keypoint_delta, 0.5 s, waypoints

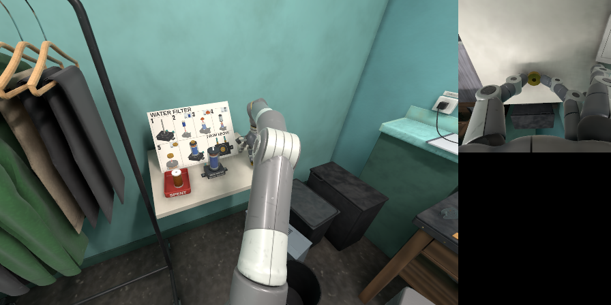R 126 575 788, 0 100 0, -30 0 95, 23, tips 0 -25 175, 30 111 168, 0 21 178, -30 114 166. Base. Head -41 33. Camera 601, 0 55 83, 100 0 0

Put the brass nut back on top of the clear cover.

R493450498502499518498499483t500508498i500490506m500489496r500485509 B500500500 E501500
